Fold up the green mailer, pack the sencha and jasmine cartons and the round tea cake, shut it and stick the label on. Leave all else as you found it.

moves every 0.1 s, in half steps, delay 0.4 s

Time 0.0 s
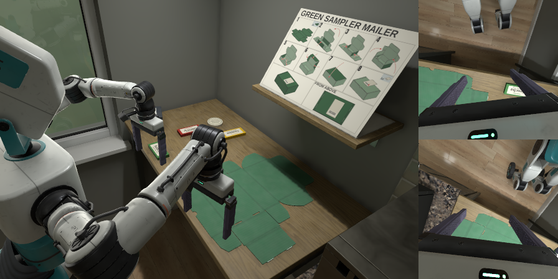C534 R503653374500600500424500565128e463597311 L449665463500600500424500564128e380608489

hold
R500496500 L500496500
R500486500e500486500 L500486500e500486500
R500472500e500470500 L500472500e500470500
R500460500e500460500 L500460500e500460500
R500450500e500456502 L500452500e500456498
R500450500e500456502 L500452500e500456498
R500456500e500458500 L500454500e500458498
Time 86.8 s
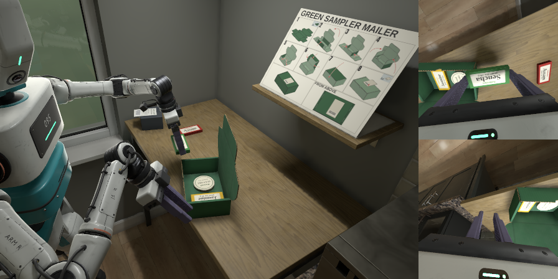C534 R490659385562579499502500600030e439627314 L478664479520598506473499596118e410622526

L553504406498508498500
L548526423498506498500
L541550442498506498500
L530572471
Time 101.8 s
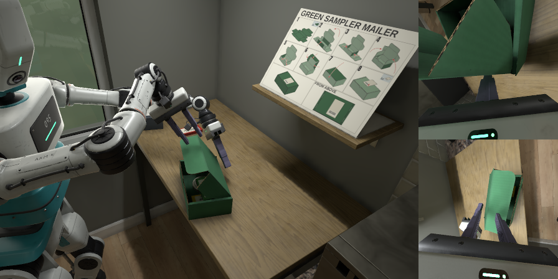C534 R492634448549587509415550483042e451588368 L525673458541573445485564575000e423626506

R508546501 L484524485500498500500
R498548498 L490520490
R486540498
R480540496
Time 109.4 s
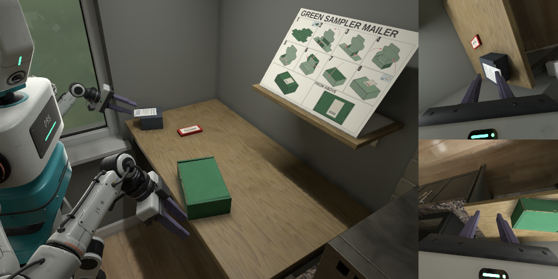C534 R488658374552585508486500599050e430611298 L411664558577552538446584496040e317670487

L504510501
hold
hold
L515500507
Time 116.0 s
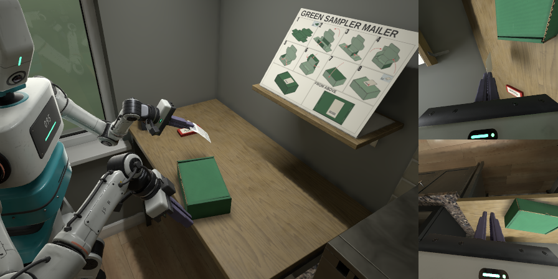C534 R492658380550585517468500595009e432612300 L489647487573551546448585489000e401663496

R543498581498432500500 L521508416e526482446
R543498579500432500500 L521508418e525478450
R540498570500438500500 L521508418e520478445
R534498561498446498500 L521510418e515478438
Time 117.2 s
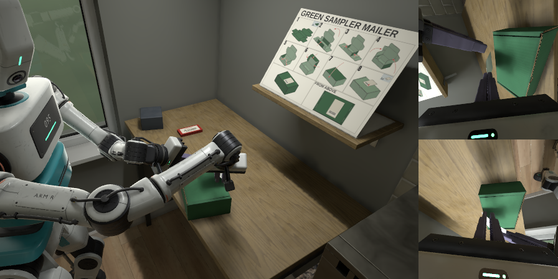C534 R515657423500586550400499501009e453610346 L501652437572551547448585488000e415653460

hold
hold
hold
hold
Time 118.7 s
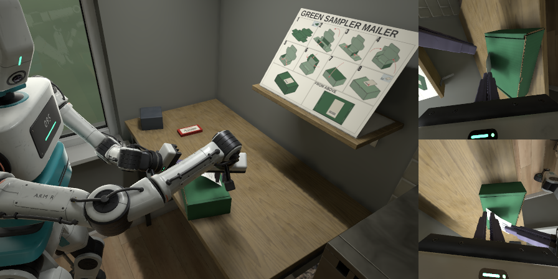C534 R515657422501586550400500501009e453610346 L496658437572551547449585488000e411658461

R485508548 L492530499
R486510546 L494524499
R488508543 L496514499
R489512537
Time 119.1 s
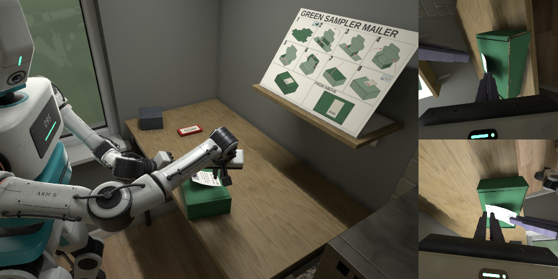C534 R513659429500586550400500501009e454611350 L492665436572551547449585488000e407662462

R492530521
R495548505
R496546499e501516496
R498534500
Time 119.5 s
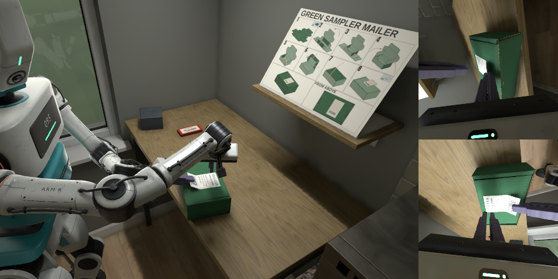C534 R510660440500587550400500501009e454611356 L490670435572551547449585488000e404664462

R500524500
R500522498 L500500498500500500514
R500514498
hold
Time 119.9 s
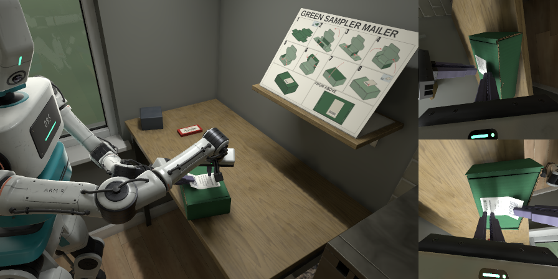C534 R508669442500587550400500501009e453615357 L490670435572551547448585488000e404664462

L500502500
L498502500
L485498495
L471496493e477516490
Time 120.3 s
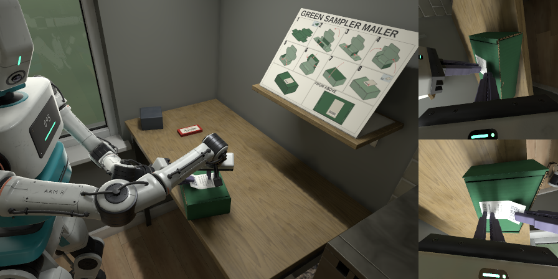C534 R508672442501586551400500501010e453617357 L490670435572551548449585488010e404664462

L461494501498502502500e463526489
R498508498 L461492515496506501500e455532502
R491498496 L473490550491512503500e451534534
R481486495 L486488581487518504500e457530570
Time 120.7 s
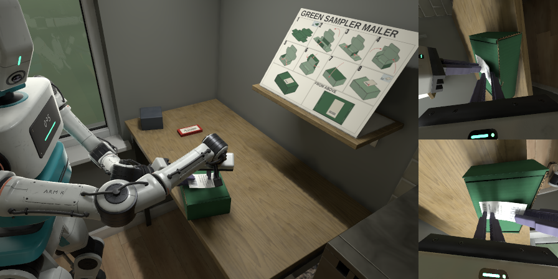C534 R508672442501586551400500501010e453617357 L489670435572551547449585488014e404664462

R469484492 L489486596485520503500e463522593
R459494491 L487484595483522503500e463514593
R465506492 L490484579485518503500e468508578
R481512495 L493488560491512503500
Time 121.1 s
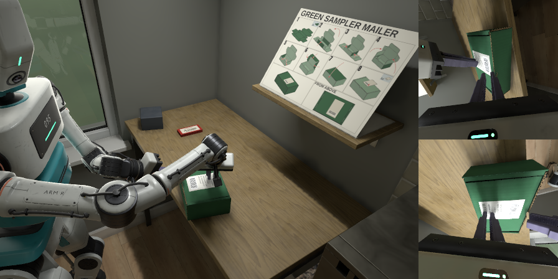C534 R508672442501586550400500501009e453617356 L481668439574554541447584487014e394671464

R494516497 L496494532496506501500
R498518500 L498500510
hold
R498508500
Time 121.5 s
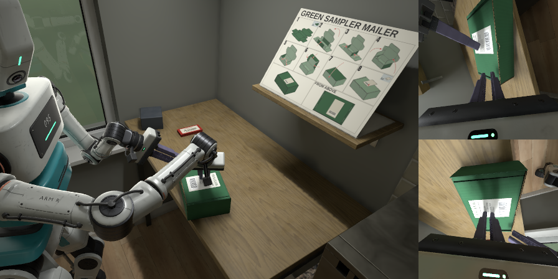C534 R500670440501587550400500501009e453618348 L478665459577560522442580486014e386675483

R490496498
R481484495
R467484492
R459494489
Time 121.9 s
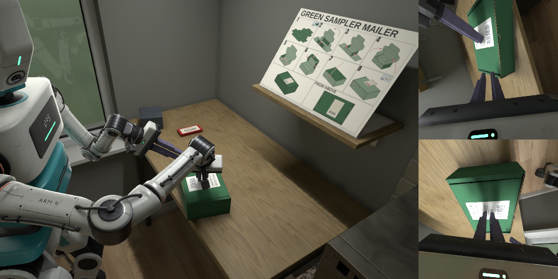C534 R500672440501586551400501501010e452619347 L478664463578560518441580486014e384675487

R467506492
R480512496
R492516499
R498518500
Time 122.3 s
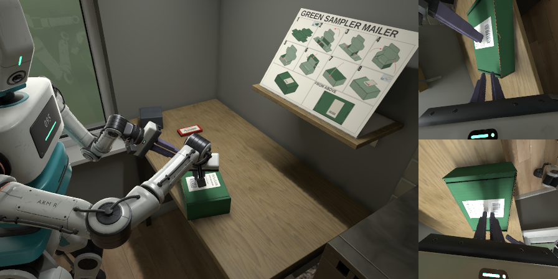C534 R495670439501586550400500501009e452618344 L478664463578560519441580486014e385675487

R500512500
hold
hold
hold
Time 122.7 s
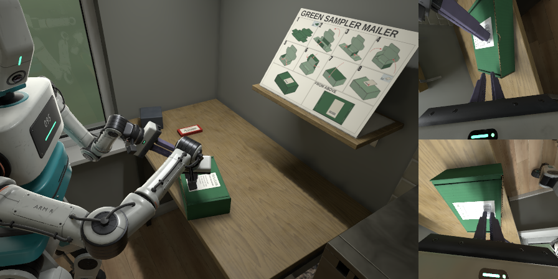C534 R490672438501586550400500501009e451620340 L478664463578560519441580486014e385675487

R500478498 L501488531500500500540
R500450490498500502540 L499474561500500500540
R501440462500500500540 L498466579500500500540e502488547
R503450427500500500540e490474439 L497462583500500500540e501484551
R504464407500500500540e482478428 L500466571500500500540e501486541
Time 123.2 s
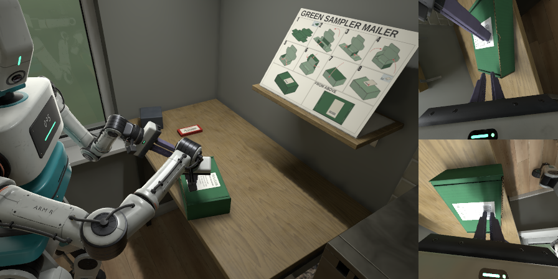C534 R490673437501586550400500501009e451621340 L478664464578560519441580486014e385675487

R503472403500498500540 L501476553500500500523e501490529
R503476401500498502540 L499488528
R503474401500500502526 L498496510
R503476403 L500500502
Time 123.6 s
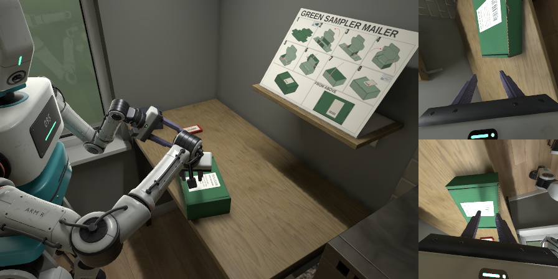C534 R491661426501587550400500502050e450615333 L478656481578560518441580486077e385673496

R502478407
R501482425
R502486445
R501492472
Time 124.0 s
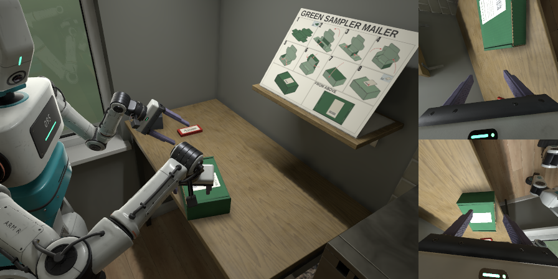C534 R491655404501586550400500501090e444613317 L478654486578560518441580486090e385671500

R500498490
hold
hold
hold
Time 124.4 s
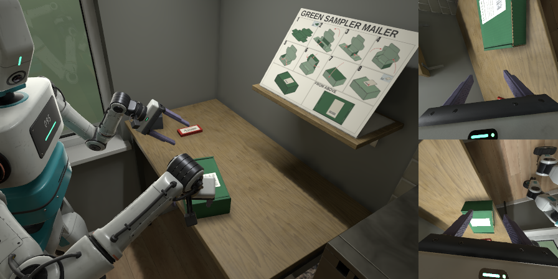C534 R492651390501586550400500501090e438612307 L478654486578560518441580486090e385671500

hold
hold
hold
hold
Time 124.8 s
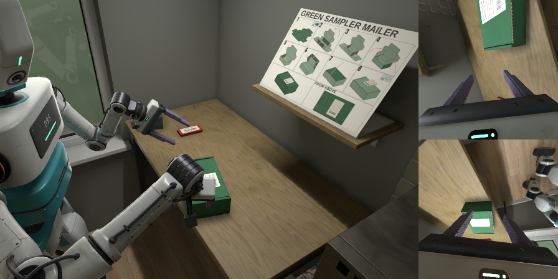C534 R492651389500587550400500501090e437612307 L478654486578560518441580486090e385671500

hold
hold
hold
hold
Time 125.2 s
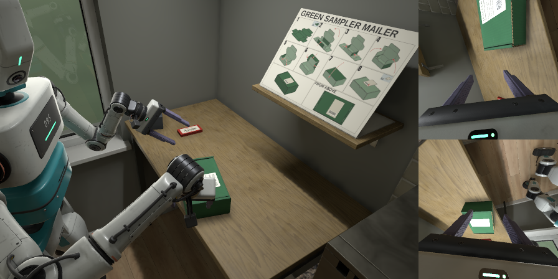C534 R492651389500587550400500501090e437612307 L478654486578560518441580486090e385671500

done
